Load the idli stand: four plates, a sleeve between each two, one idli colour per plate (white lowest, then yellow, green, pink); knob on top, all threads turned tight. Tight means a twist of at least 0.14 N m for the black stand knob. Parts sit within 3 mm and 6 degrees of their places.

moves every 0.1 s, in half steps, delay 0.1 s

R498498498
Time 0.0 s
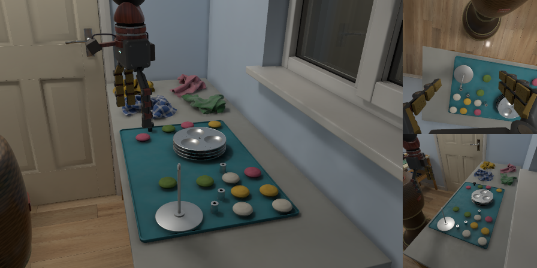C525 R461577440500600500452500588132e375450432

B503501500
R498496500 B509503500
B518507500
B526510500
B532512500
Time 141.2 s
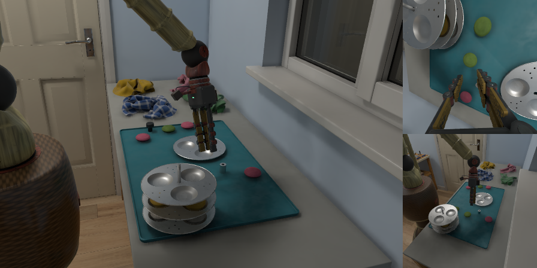C525 R507622494516595472453533582036e421492480

R538504521532502517500
R536514520529502515500
R529524515525502512500
R516530507516500507500
R504524501
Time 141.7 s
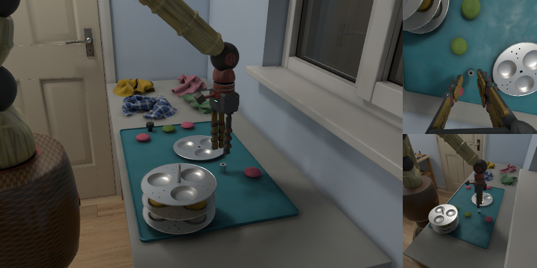C525 R517626500501600497452503588036e434497476

R496512499
hold
hold
R498498500
hold
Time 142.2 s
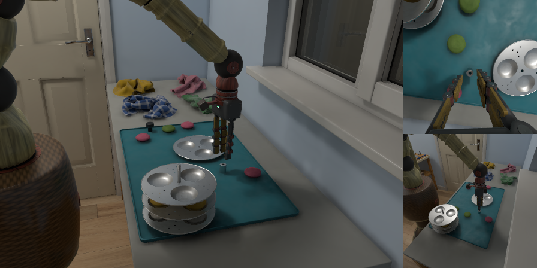C525 R518629500501600500452500588036e436499476

hold
R498496500
R496496501
hold
hold
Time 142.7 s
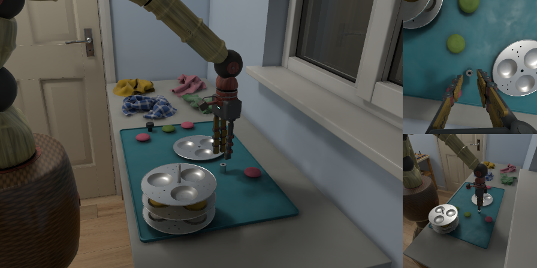C525 R518630500501600500452500588036e436499476

hold
R500514498
R499532496
R497542496500500502500
R498538498
R498528498
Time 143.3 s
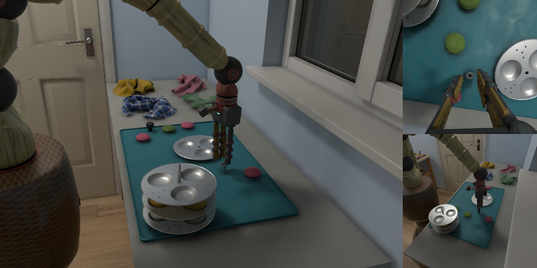C525 R518635500500600500452500588036e438502477

R498518498500500498478
R498508500
R496502501
R498498500
hold
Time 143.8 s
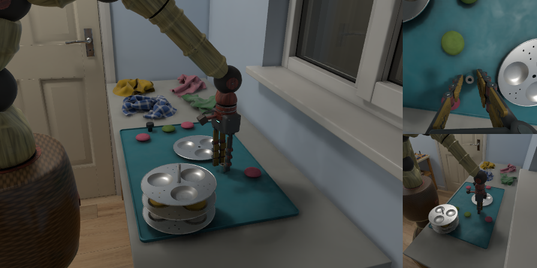C525 R518641500500600500452500588033e440505477

hold
hold
R500496498500500500492
hold
hold
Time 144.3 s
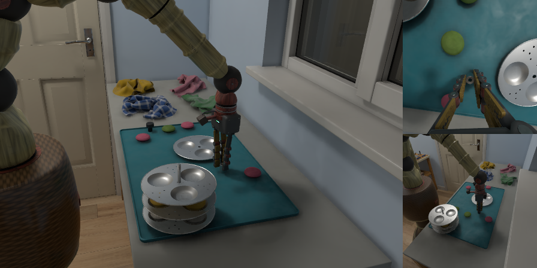C525 R518641500500600500452500588019e440505477

hold
R498484500
R496470499
R492444491
R486428478
R477418453
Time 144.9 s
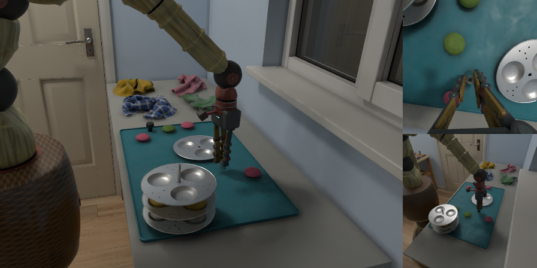C525 R517635499500600500452500587019e437502476

R463424432
R456432417
R455438411
R455442409
R453442409
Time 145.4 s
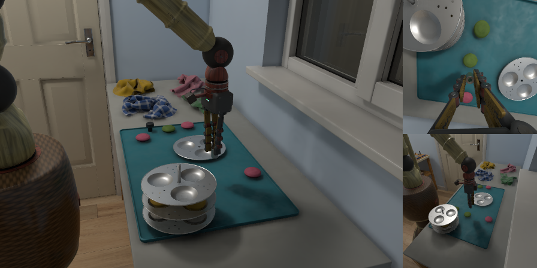C525 R509617482501600501452500587019e423487466

R453442409
R453442409
R453442409
R453442411
R457448418
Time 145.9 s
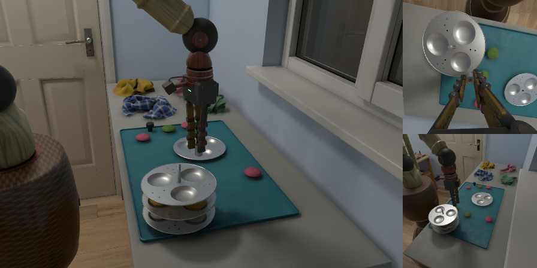C525 R497602458501600501452500588019e407478457

R463458430
R475476450
R482492471
hold
R497498496
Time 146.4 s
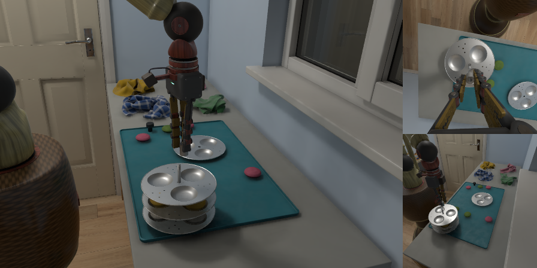C525 R488594442500600500452500588019e398474453

hold
hold
R487510498
R479522496
R481524497
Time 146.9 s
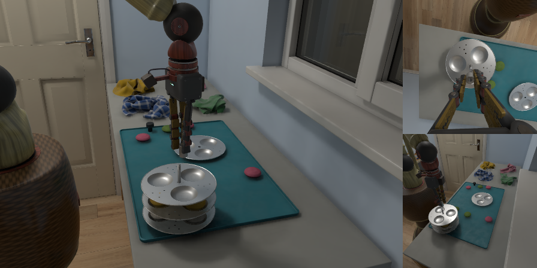C525 R488595442500600500452500588019e398474453

R492516499
R498510500
R500510500
R499512496507500503500
R501514494511500506500
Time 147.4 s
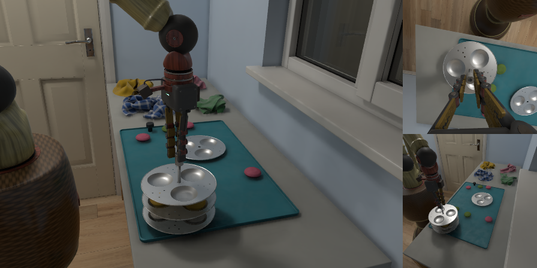C525 R486600441500600500452500588019e399475452

R501512494509500504500
R499510496
R498506498495500497500
R496502501493500495500
R498500500
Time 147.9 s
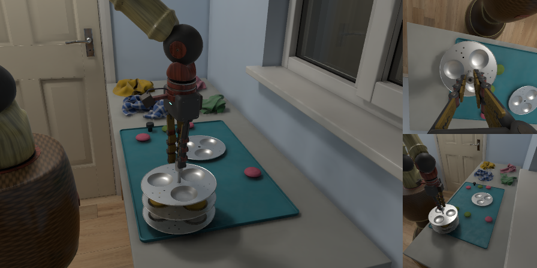C525 R486604441497600505452494587018e403476451

hold
hold
hold
R498500500495500497500
R496506503493500495500
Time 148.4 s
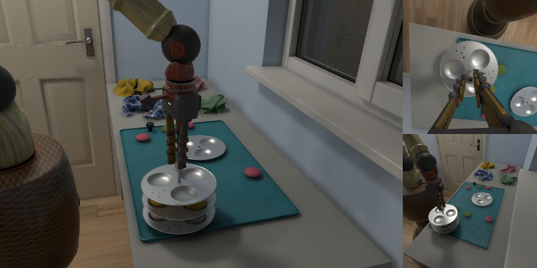C525 R486604441498600504452496587018e402476451

R496512503
R496518501
R496522501
R496526501
R498520500
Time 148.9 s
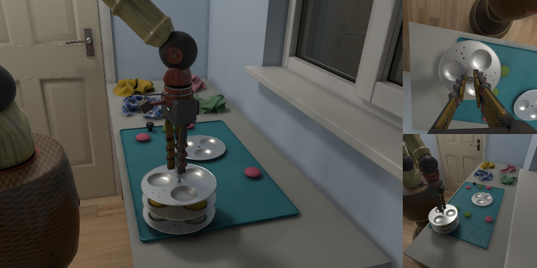C525 R486609441500600501452499588018e403477452

R498512500
R498504500
R496502501500500500517
R496500501
hold
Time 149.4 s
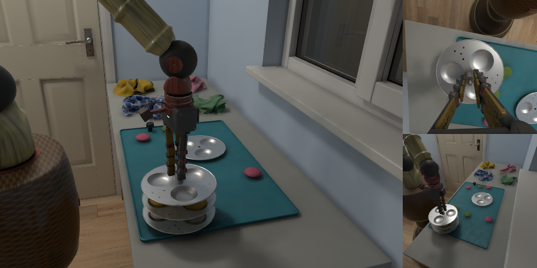C525 R486613441500600501452499588018e405479451

hold
hold
hold
hold
hold
R498486500
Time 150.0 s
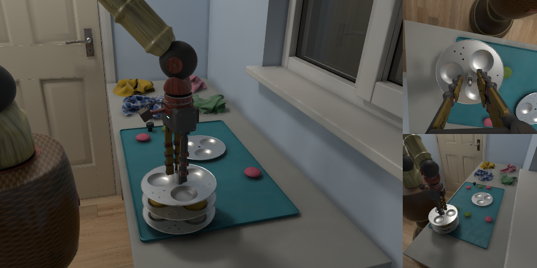C525 R486613441500600501452499588036e405479451

R498472502
R506450509
R514440522
R535462546
R551496568500500500530
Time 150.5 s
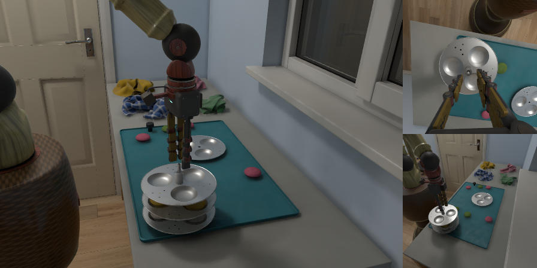C525 R488603444500600500452500588036e402476452

R559524579
R559536579
R549544578
R537548581
R517556582
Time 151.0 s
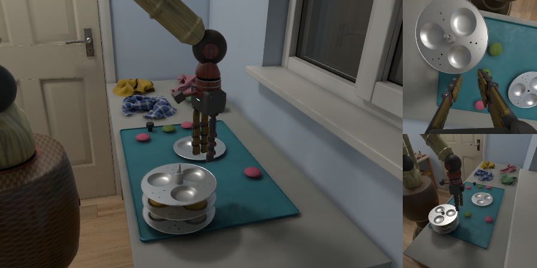C525 R503612465499600500452500588044e417482459

R502564577
R491568563
R490564545
R490550524
R493532507
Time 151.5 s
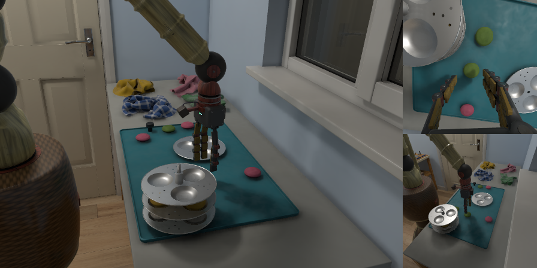C525 R504629481499600500452500588066e426490467

R496512501
R498502498
hold
hold
R496516499
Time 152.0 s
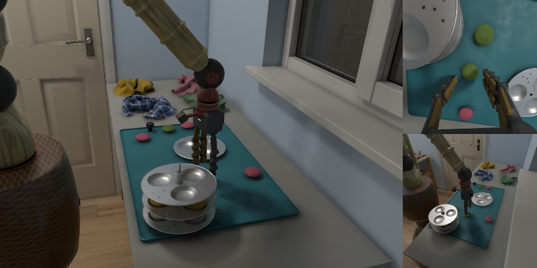C525 R504632482500600500452500588066e428492467

R496534499
R496544499
R498540500
R498528500
R498518500500500498480
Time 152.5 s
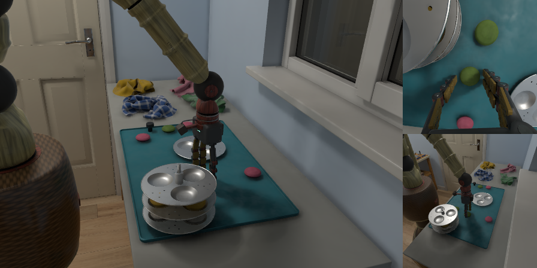C525 R503641481500600500452499588066e432496468

R498508498
Re500518502
R498498500500500500500
hold
hold
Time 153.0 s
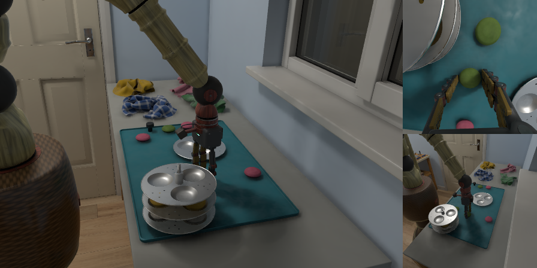C525 R503643481500600500452500588056e432498468

hold
hold
hold
R498486498
R498472498
R497446496
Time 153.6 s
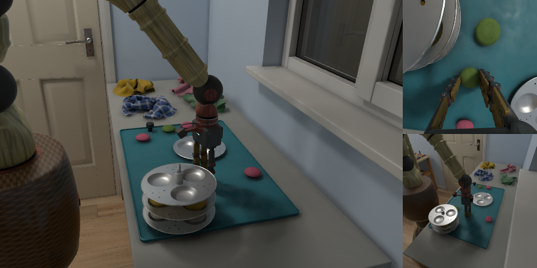C525 R503642481500600500452500588046e432498468

R497426492e470470493
R495406485e461462487
R491400471e456460484
R487402454e455460478
R481416438
